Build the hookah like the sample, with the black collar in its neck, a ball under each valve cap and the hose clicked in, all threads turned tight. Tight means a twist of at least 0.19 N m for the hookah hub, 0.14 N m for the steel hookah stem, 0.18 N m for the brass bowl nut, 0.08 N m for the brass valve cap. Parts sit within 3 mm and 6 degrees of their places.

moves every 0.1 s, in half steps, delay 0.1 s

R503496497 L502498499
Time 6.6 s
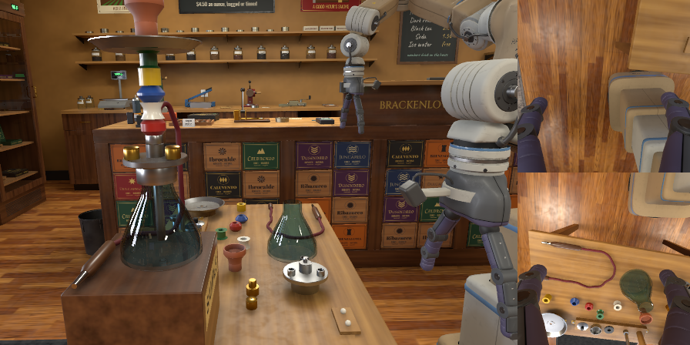C512 R572531541500600500514500401126t500426646i500574647e613431563 L562560354500600500486500599126t500575646i500426647e626523362

R502496499
R497496503498506504500
R488496508493512511500
R478496511487520519500
R469496513483528523500e542550546
R462498514478534527500e548568551
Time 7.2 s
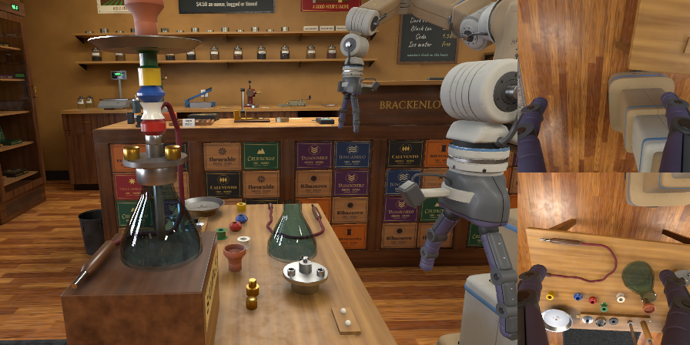C512 R568531543491599494504494400126t500426646i500574647e620437570 L561560354500600500486500599126t500575646i500426647e626523362

R457502511475538529500e549584548
R454508502472540529500e545598541 L503498497
R451512492466540529500e539618530 L503498497
R449514477464538525500e533622517
R448514463461534522500e518624503
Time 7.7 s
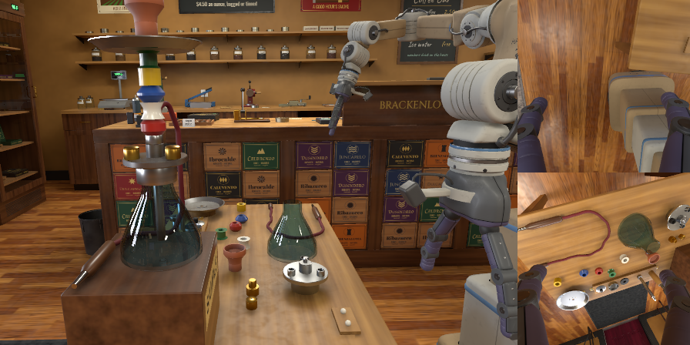C512 R555533543463590477475466409126t500426646i500574647e631463579 L562560354500600500486500599126t500575646i500426647e626523362

R449514452463530518500e504622489
R449506441466524516500e492610478
R457506440471518512500e484594472
R465500446477512509500e481572472
R475498455484510506500e485552476
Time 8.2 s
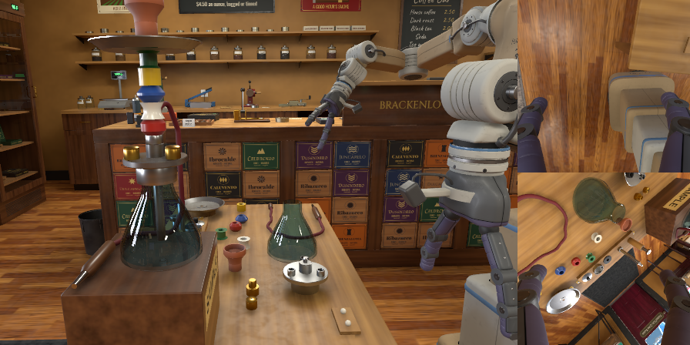C512 R542536532446576463463440429126t500426646i500574647e631486576 L562560354500600500486500599126t500575646i500426647e626523362

R485496470490506503500e489532483
hold
hold
R504496499
hold
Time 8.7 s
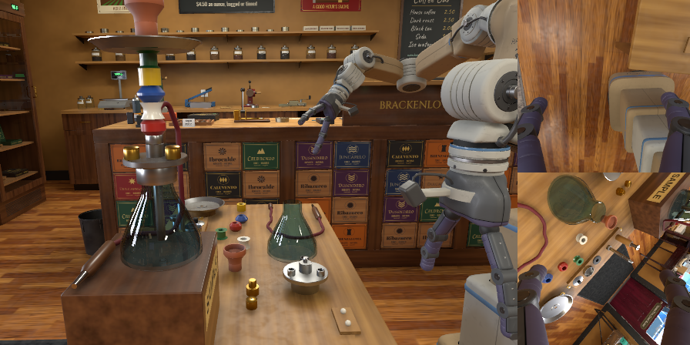C512 R538536525443571459462433436126t500426646i500574647e628493572 L562560354500600500486500599126t500575646i500426647e626523362

hold
hold
hold
R506494498
R506492498
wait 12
B500500499
B503498494
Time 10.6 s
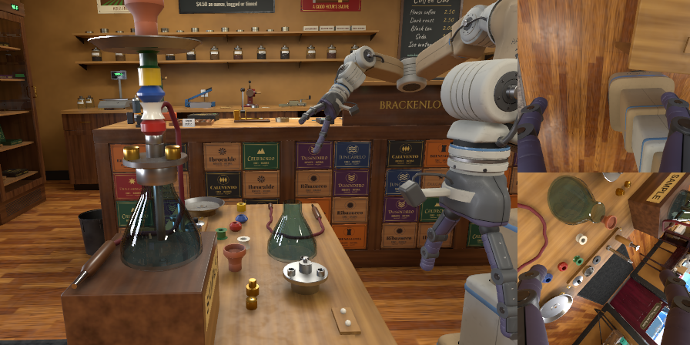C512 R538535525443571459462433436126t500426646i500574647e629493573 L562560354500600500486500599126t500575646i500426647e626523362

B508494484
B514490473
B519486462
B523482453
B527478443
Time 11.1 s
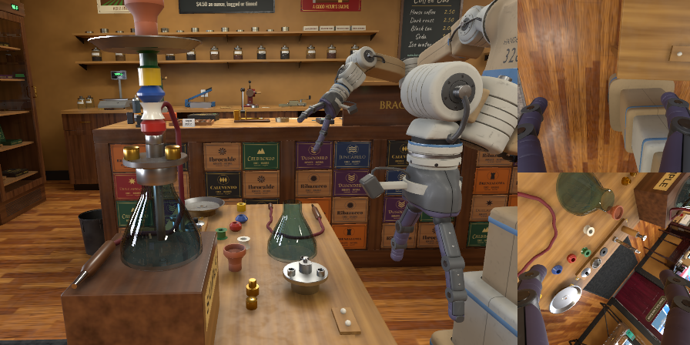C512 R540535539439571465457433440126t500426646i500574647e635493580 L547561367500600500495500600126t500575646i500426647e609523372

B531475436
B535472429
B537469423
B538468420
B539467417
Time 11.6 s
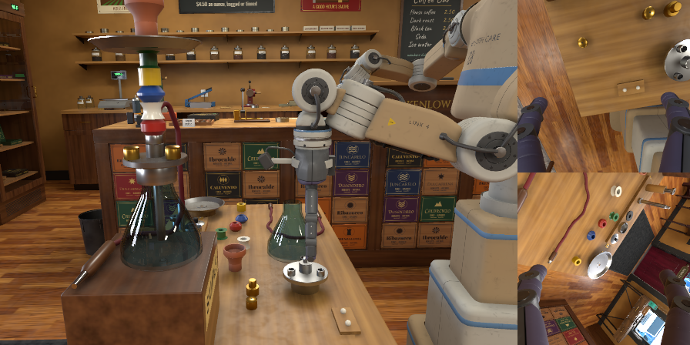C512 R550535580432571481443433452126t500426646i500574647e653493596 L515561411500600500519500598126t500575646i500426647e575523401

B540467416
B540467416
B538468421
B537469422
B534472429
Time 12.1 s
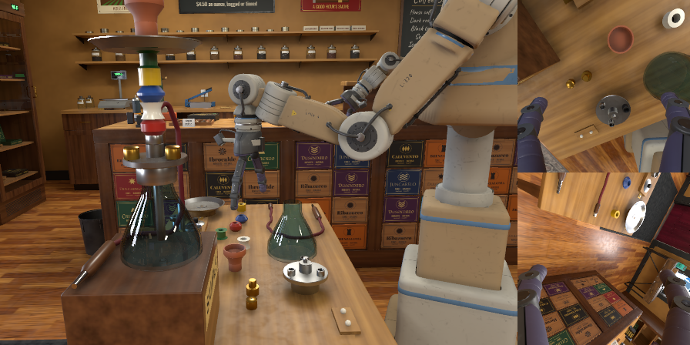C512 R572535619430571499433433469126t500426646i500574647e673492606 L493560466500600500545500589126t500575646i500426647e550523435

B532474434
B528477442
B523482452
B519486462
B514490473
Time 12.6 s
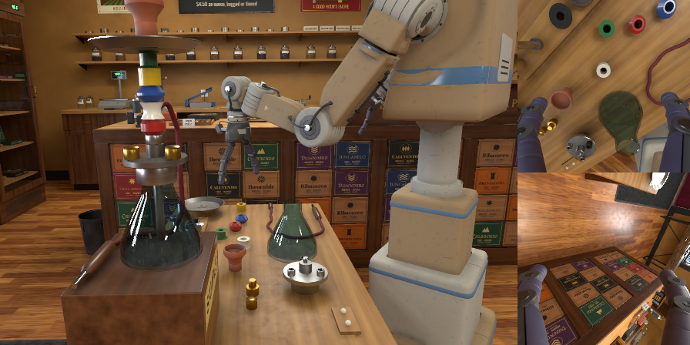C512 R600536648431571516427433486126t500426646i500574647e696492612 L487560518500600499565500576126t500575646i500426647e535523476

B508494483
hold
hold
hold
hold
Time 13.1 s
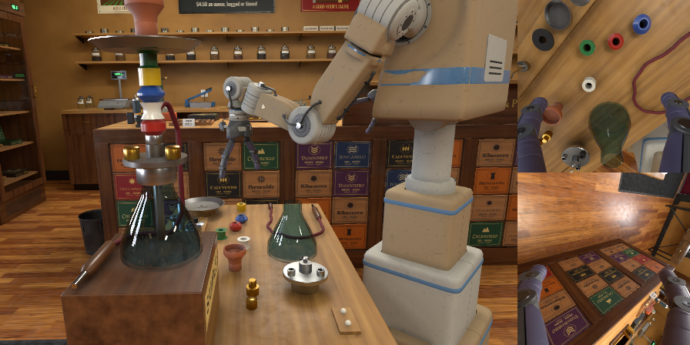C512 R605535651432571519427433489126t500426646i500574647e699492612 L487560526500600500568500573126t500575646i500426647e534523481

hold
R502500499 L502500499
R502510496e500508503 L500510497e494510500
R500526494e501522504 L500528494e492528497
R500542494e500536503 L500544494e492540497
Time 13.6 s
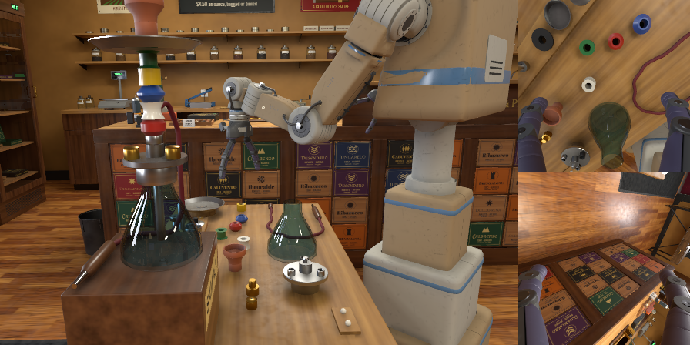C512 R605537652432571519427433489126t500426646i500574647e699494612 L487562526500600500568500573126t500575646i500426647e533526480

R500548497e500540503 L500550497e494542500
R502550499e500540503 L499550498e496542501
R503544497e500538503 L500544497e500544503
R502528496e500532506 L500530497e500540506
Re500520506 Le498528507
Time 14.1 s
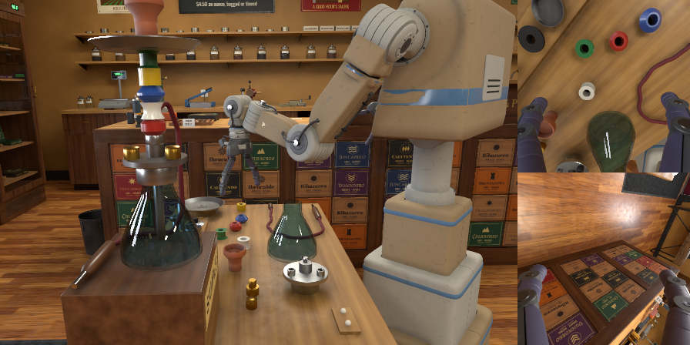C512 R605550652432571519427433489126t500426646i500574647e700504612 L487575526500600500568500573126t500575646i500426647e533538480

R500498497
hold
hold
hold
L494510500502518509500t500496500i500505500
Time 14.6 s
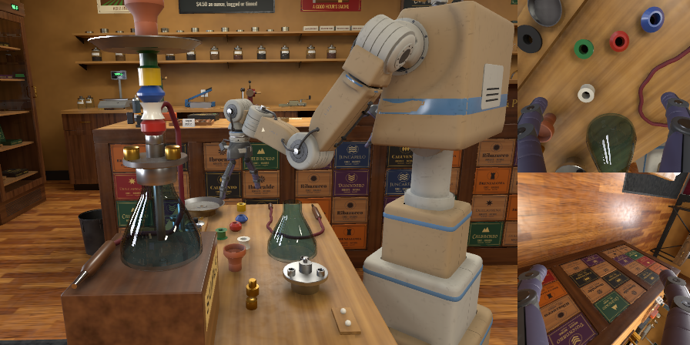C512 R605551652432571519427433489126t500426646i500574647e700505613 L487576526500600500568500573126t500575646i500426647e533539480

L484520500504538517500t500488500i500512500
L476530499505558525500t500488500i500512500
L469532500505570527500t500490500i500511500
L469534500502580527500t500493500i500511500
L469530498496582527500t500495500i500511500
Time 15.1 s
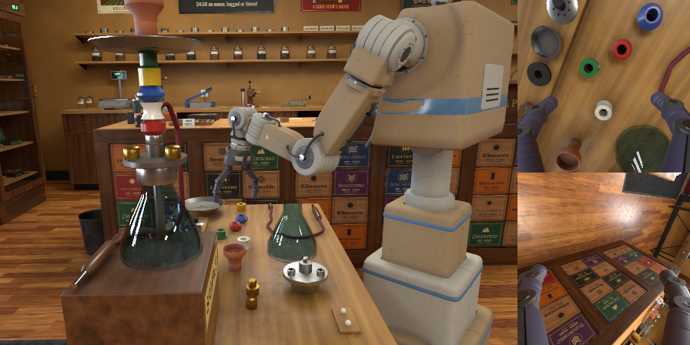C512 R605551652432571519427433489126t500426646i500574647e700505613 L481582527484598506592513537104t500561646i500440647e537543475

L471526496492584525500t500495500i500511500
L471520493487582522500t500494500i500511499
L472516492484584521500t500493500i500511494
L472514489481584521500t500492499i500512489
L472512489480582520500t500492499i500506493
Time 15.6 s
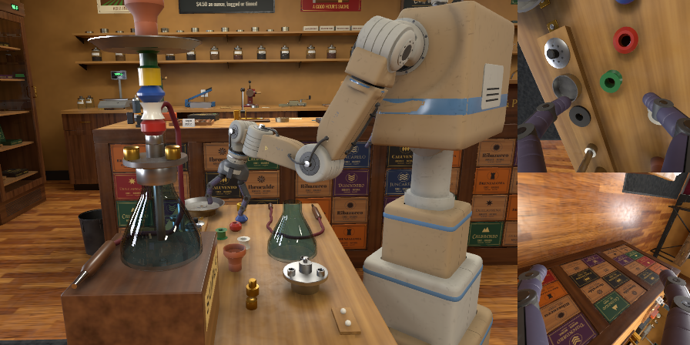C512 R605551652432571519427433489126t500426646i500574647e700505613 L473589526471595514587532463076t500551646i500459644e536544470

L471510488477582519500t500492496i500504493
L471508485476580518500t500492493i500502496
L469508482476582518500t500493492
L466506476476584518500t500495493
L465504474476582518500t500497495
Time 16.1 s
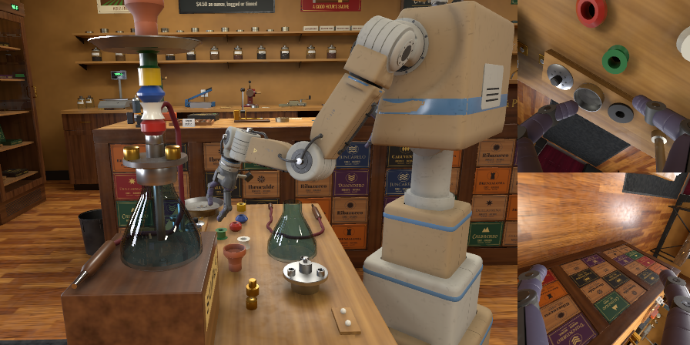C512 R605551652432571519427433489126t500426646i500574647e700505613 L465592523466593517532528409056t500538638i500465634e528542464

L463504469476582518500t500498497
L460506463477580519500t500499502i500504499
L455506457480580517500t500496502i500509497
L458506454483574514500t500499499i500499500
L466502460488560510500t500500497i500497501
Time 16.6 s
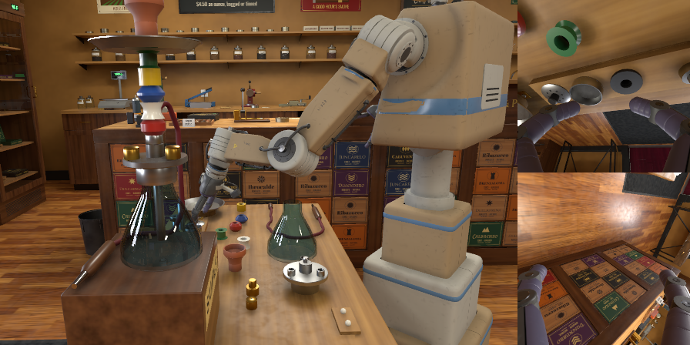C512 R605551652432571519427433489126t500426646i500574647e700505613 L455594515465591523459507409047t500534637i500470633e517534454

L475500471492542509500
L487498485497522505500
hold
L500496497
L502496499500500500500
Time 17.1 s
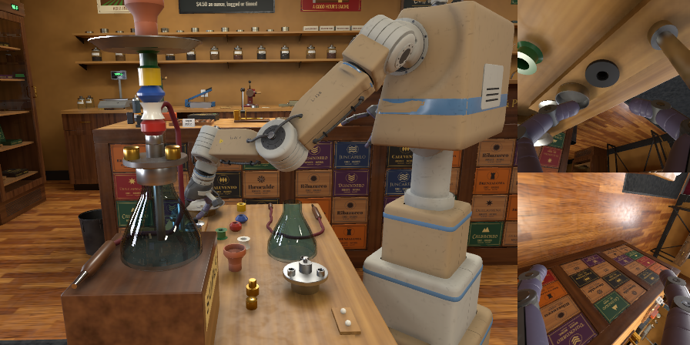C512 R605551652432571519427433489126t500426646i500574647e700505613 L450594510467590527437500423052t500535634i500466634e514531450

L502498499
L502502499
L498520501
L495542504
L494552505
L494550505500500500500
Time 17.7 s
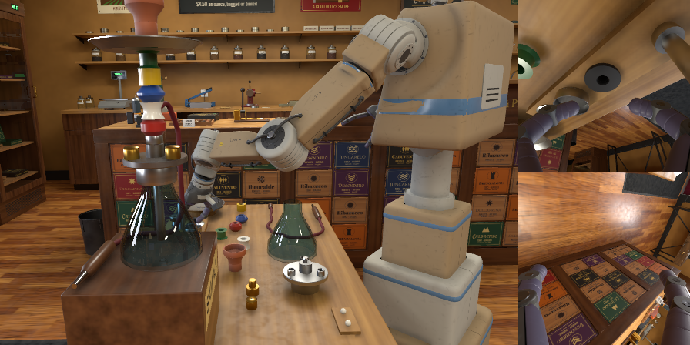C512 R605551652432571519427433489126t500426646i500574647e700505613 L449600511467591527436500423052t500535634i500466634e514531453

L497536503
L498524501
L500518500
L500514500
hold
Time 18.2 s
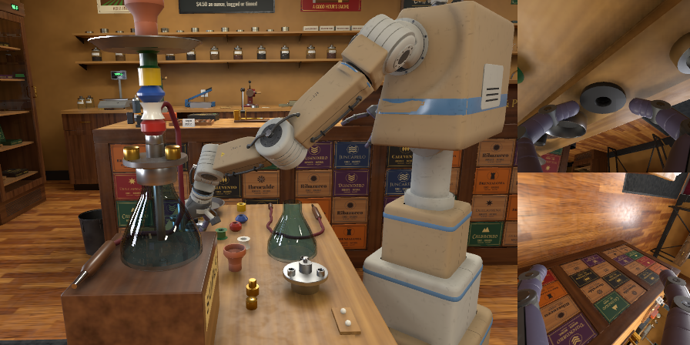C512 R605551652432571519427433489126t500426646i500574647e700505613 L448609512467591527436500423052t500535634i500466634e514531457

L502504499
hold
Li500499500
Lt500494497i500505497
Lt500499500i500501500
L502500496t500497499i500505499
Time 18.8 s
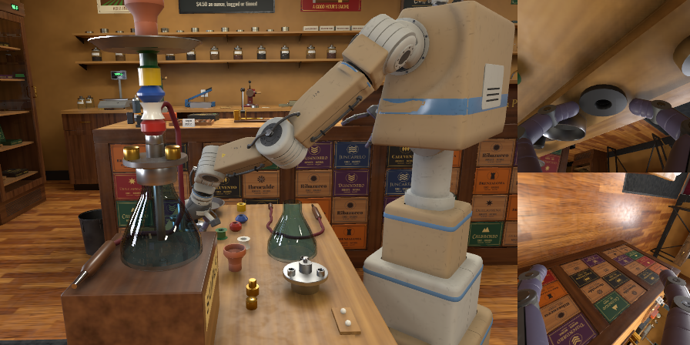C512 R605551652432571519427433489126t500426646i500574647e700505613 L448609512467591527436500423048t500532632i500468632e514531457

Lt500498500i500505499
hold
hold
Lt500498499
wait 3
L502496499
L502488499
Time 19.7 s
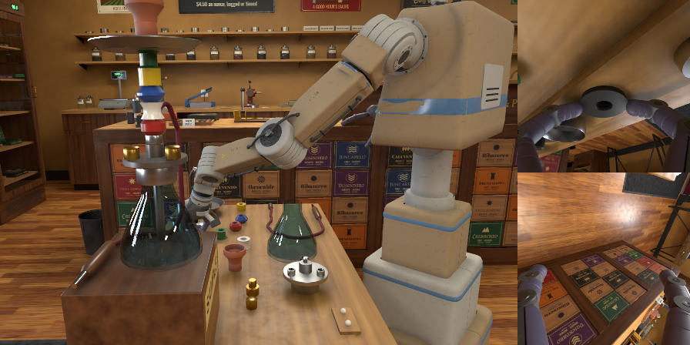C512 R605551652432571519427433489126t500426646i500574647e700505613 L448609512467591527436500423045t500531631i500470632e514531457

L500480497
L500470497t500496498i500505497
L502464499t500493498i500508497
L502474499t500494498i500508497
Lt500495499i500507498
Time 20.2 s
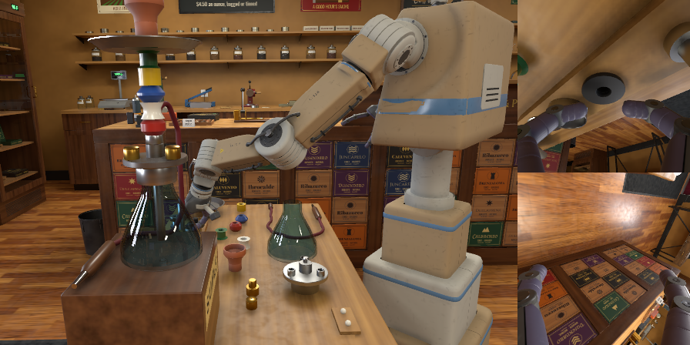C512 R605551652432571519427433489126t500426646i500574647e700505613 L448603512467591527436500423030t500525629i500478629e513530454

Lt500501501i500498502
Lt500501501i500500501
Lt500504501i500494502
Lt500510504i500487505
Lt500510504
Li500491503
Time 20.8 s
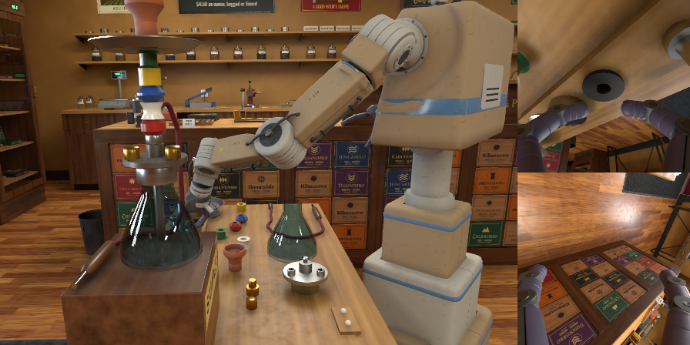C512 R605551652432571519427433489126t500426646i500574647e700505613 L448603512467591527436500423042t500530632i500471632e513530455

hold
L500506497
L500520500
L500524500
L502520499
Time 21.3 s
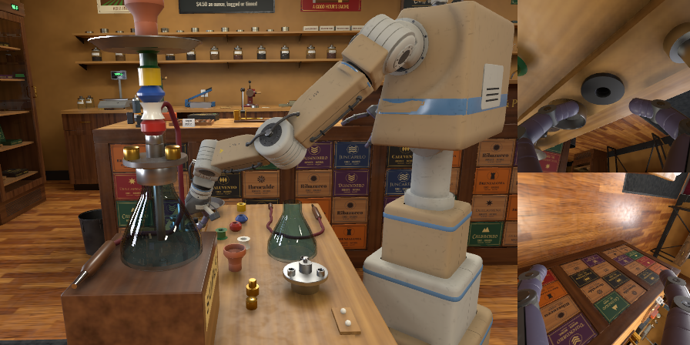C512 R605551652432571519427433489126t500426646i500574647e700505613 L448606512468591527436500423053t500535634i500466634e513530456

L502512499
hold
hold
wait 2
L503496497
L505494496
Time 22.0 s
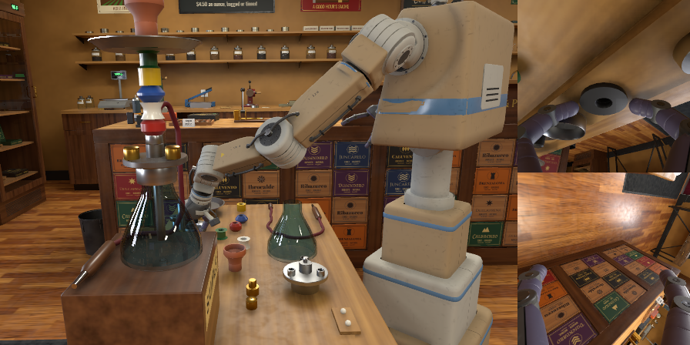C512 R605551652432571519427433489126t500426646i500574647e700505613 L448609512467591527436500423053t500535634i500466634e513530457

hold
hold
hold
L499498498t500491496i500508496
L499500498t500498499i500502500
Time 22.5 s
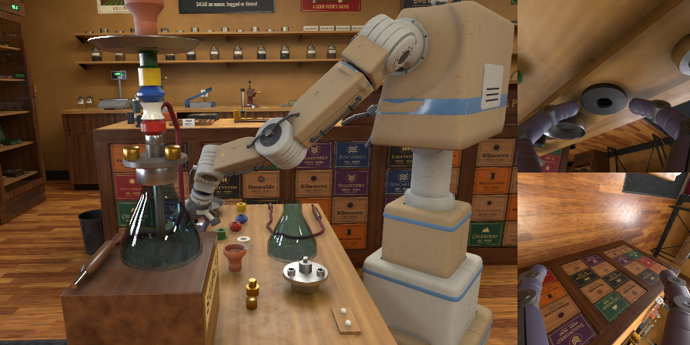C512 R605551652432571519427433489126t500426646i500574647e700505613 L448609512467591527436500423050t500533633i500467633e513531456

L500500500t500497499i500505499
Lt500494499i500507499
L502496499t500502501i500500499
Lt500501500i500502498
L500496497t500501500i500503498
Lt500495496i500506496
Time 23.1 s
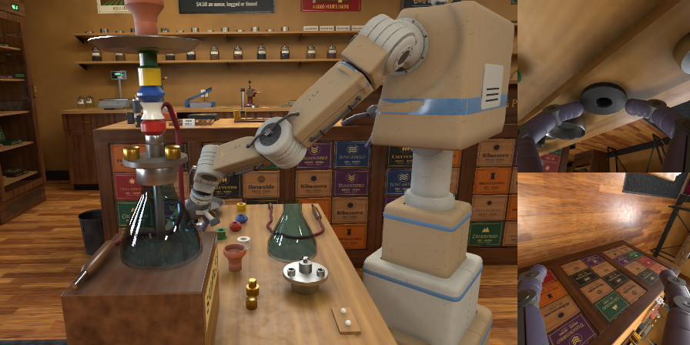C512 R605551652432571519427433489126t500426646i500574647e700505613 L448609512467591527436500423043t500531632i500471632e513530457

L500494497i500507496
Li500508497
Lt500493498i500511497
Lt500493498
L502494499
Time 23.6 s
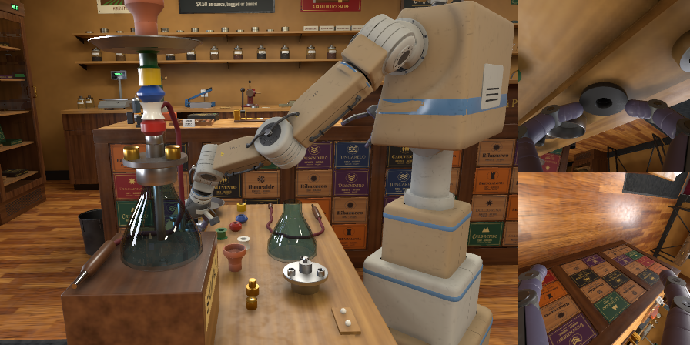C512 R605551652432571519427433489126t500426646i500574647e700505613 L448608512467591527436500423043t500530630i500471631e513530457

L502488499
L503478497500502500500
L509462498500510500500
L521444500498524501500
L547430500497548500500
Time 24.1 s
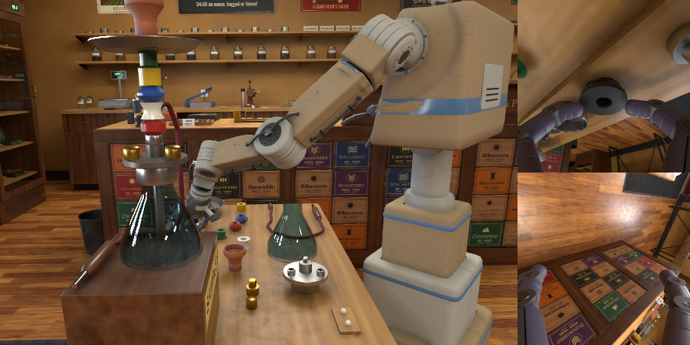C512 R605551652432571519427433489126t500426646i500574647e700505613 L449603512468591528433499426043t500530631i500471631e513530453

L574422497496572498500
L596418489497586497500
L608422485500588497500e473458450
L619428480499590496500e467442439
L625438475498586494500e467436446
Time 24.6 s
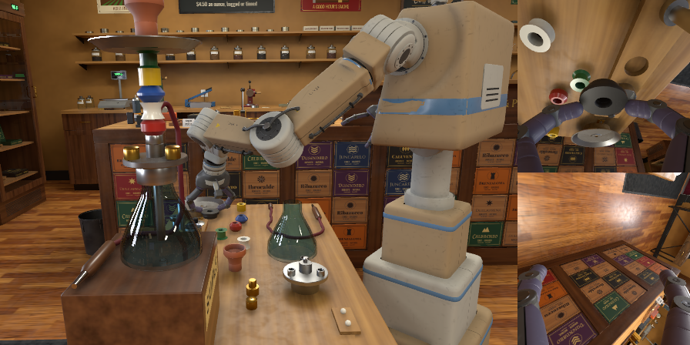C512 R605551652432571519427433489126t500426646i500574647e700505613 L471583511490591540402497482043t500530631i500471631e508522439

L628444475498584494500e472438455
L633448474500584494500e475438464
L634454472500582494500e478444477
L632462469499580496500e481450490
L630470471500580497500e480454504
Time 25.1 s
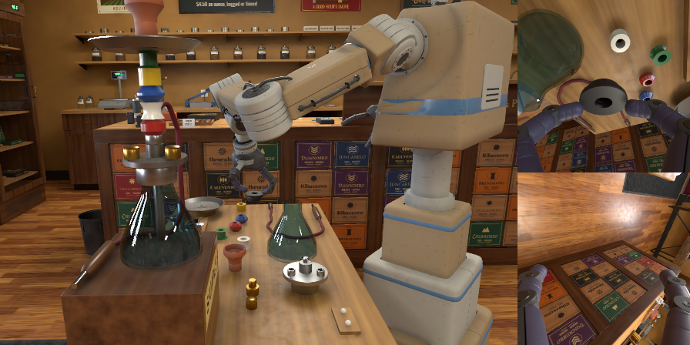C512 R605551652432571519427433489126t500426646i500574647e700505613 L505571505520592534415499552043t500530631i500471631e502507430

L617480474500570497500e480464514
L592494479500554497500i500511495e486478517
L559506484499536496500e491490518
L528506492500518497500
L509500498500506497500
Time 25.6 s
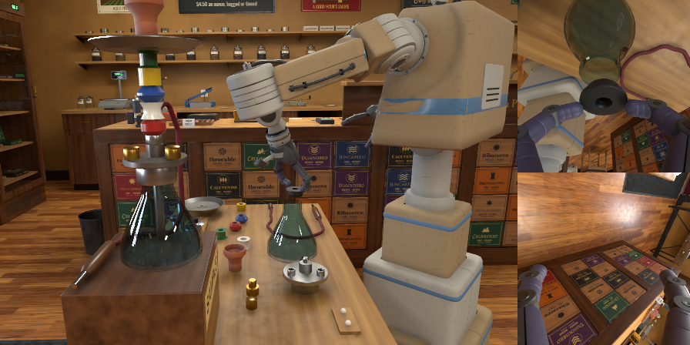C512 R605551652432571519427433489126t500426646i500574647e700505613 L528569499534592521448500586043t500530631i500471631e499502433

hold
hold
L488500492
L477502485503500500500e499480483
L477504485e497476484
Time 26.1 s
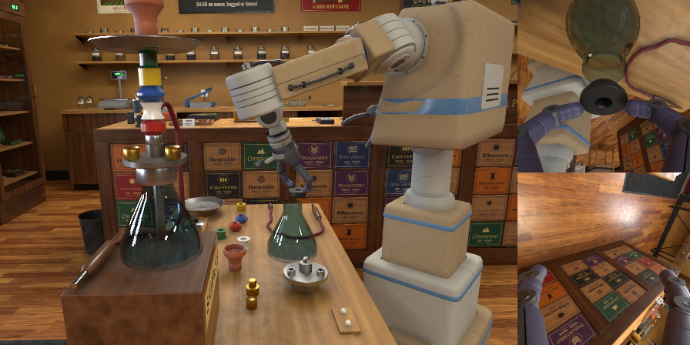C512 R605551652432571519427433489126t500426646i500574647e700505613 L527569499535591521449500586043t500530631i500471631e499501431

L487502490e498484491
L493506495e498494501
L499512498e500500503
L502516499e500504503
L503516497
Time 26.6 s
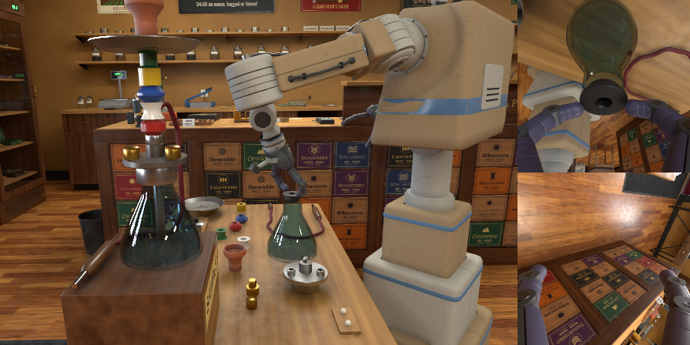C512 R605551652432571519427433489126t500426646i500574647e700505613 L524572497535591521449499586043t500530631i500471631e499499430

L500514497
L500512497
L502506499
L502502499
hold
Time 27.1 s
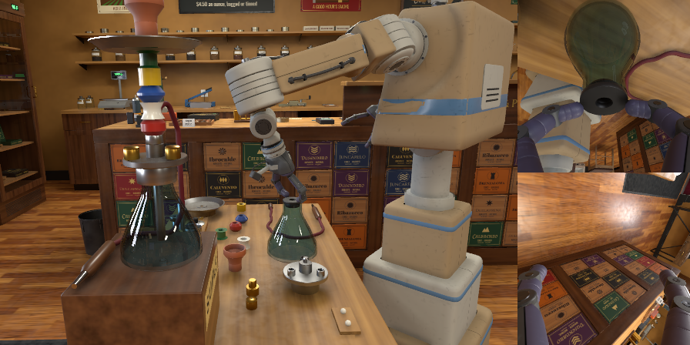C512 R605551652432571519427433489126t500426646i500574647e700505613 L524575497535591521449499586043t500530631i500471631e499500430

hold
Lt500495499i500508497
Lt500498499i500503499
Lt500501500i500499500
Lt500503500i500496500
Lt500506502i500494503
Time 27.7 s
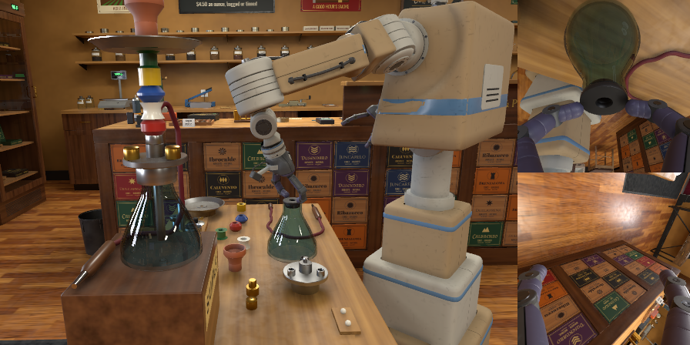C512 R605551652432571519427433489126t500426646i500574647e700505613 L524576497535591521449499586043t500531631i500471631e499500430

Li500494504
Lt500502502
hold
Lt500499500
Lt500500501
